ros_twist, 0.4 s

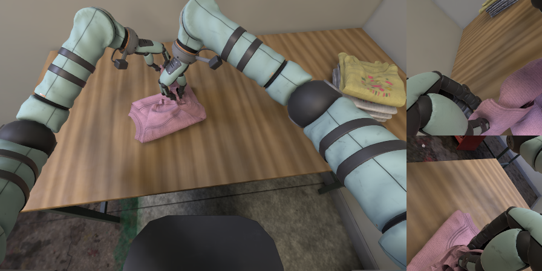R 497 80 130, 4 -10 -99, -40 91 -11, 1, tips 14 33 104, 14 48 105, 3 46 104. L 611 138 128, 7 -12 -99, -53 84 -14, 2, tips 14 -34 103, 20 -49 105, 4 -49 105. Base. Head 0 52. Camera 141 9 530, 49 -1 -87, 0 -100 1

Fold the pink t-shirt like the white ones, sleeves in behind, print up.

right_twist: {linear: {x: 0.003, y: -0.008, z: -0.001}, angular: {x: 0.01, y: 0.00, z: 0.00}}
right_gripper: {position: 0.000}
right_thumb: {thumb_x: 0.000, thumb_y: 0.000, thumb_z: 0.000}
right_index: {index_x: -0.001, index_y: -0.005, index_z: -0.002}
right_middle: {middle_x: 0.000, middle_y: 0.000, middle_z: 0.000}
left_twist: {linear: {x: 0.002, y: -0.008, z: -0.001}, angular: {x: 0.01, y: 0.00, z: 0.00}}
left_gripper: {position: 0.000}
left_thumb: {thumb_x: 0.000, thumb_y: 0.000, thumb_z: 0.000}
left_index: {index_x: 0.000, index_y: 0.000, index_z: 0.000}
left_middle: {middle_x: 0.000, middle_y: 0.000, middle_z: 0.000}
cmd_vel: {linear: {x: -0.023, y: 0.051}, angular: {z: 0.001}}
head: {pan: 0.00, tilt: 0.00}
